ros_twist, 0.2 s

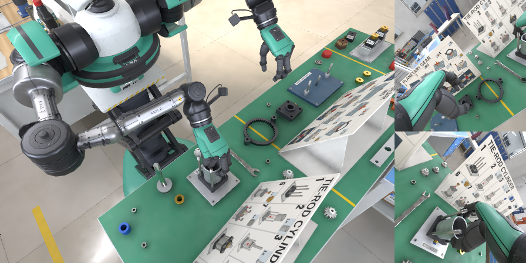R 490 3 112, -1 -22 -98, 100 -1 -1, 50, tips 15 14 124, 24 79 125, 6 79 125, -10 43 56, -22 41 51. L 421 319 219, 1 0 -100, -100 9 -1, 40, tips 15 -20 124, 24 -74 125, 6 -74 125, -10 -40 66, -21 -39 60. Base. Camera 756 -223 733, -50 34 -80, 65 76 -8

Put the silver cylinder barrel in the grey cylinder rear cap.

right_twist: {linear: {x: 0.000, y: 0.000, z: 0.000}, angular: {x: 0.00, y: 0.00, z: 0.00}}
right_gripper: {position: 0.037}
right_thumb: {thumb_x: -0.008, thumb_y: -0.095, thumb_z: 0.014}
right_index: {index_x: 0.004, index_y: 0.045, index_z: 0.004}
right_middle: {middle_x: 0.000, middle_y: 0.054, middle_z: 0.010}
right_ring: {ring_x: 0.000, ring_y: 0.000, ring_z: 0.000}
right_little: {little_x: 0.000, little_y: 0.000, little_z: 0.000}
left_twist: {linear: {x: 0.000, y: 0.000, z: 0.000}, angular: {x: 0.00, y: 0.00, z: 0.00}}
left_gripper: {position: 0.040}
left_thumb: {thumb_x: 0.000, thumb_y: 0.000, thumb_z: 0.000}
left_index: {index_x: 0.000, index_y: 0.000, index_z: 0.000}
left_middle: {middle_x: 0.000, middle_y: 0.000, middle_z: 0.000}
left_ring: {ring_x: 0.000, ring_y: 0.000, ring_z: 0.000}
left_little: {little_x: 0.000, little_y: 0.000, little_z: 0.000}
cmd_vel: {linear: {x: 0.000, y: 0.000}, angular: {z: 0.00}}
